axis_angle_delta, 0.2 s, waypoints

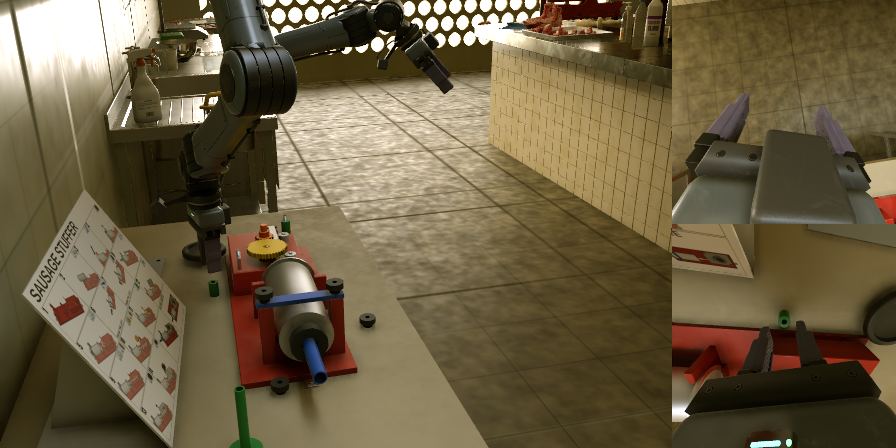R -32 -170 74, 0 0 -100, -50 87 0, 35. L 466 275 347, 64 6 -77, -3 -99 -10, 94. Base. Camera 317 -1406 643, -7 93 -37, 100 6 -4

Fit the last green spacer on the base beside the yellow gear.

right position: -0.1 0.1 -1.8
left position: 0.0 0.0 0.0
base: 0.0 0.0 0.0
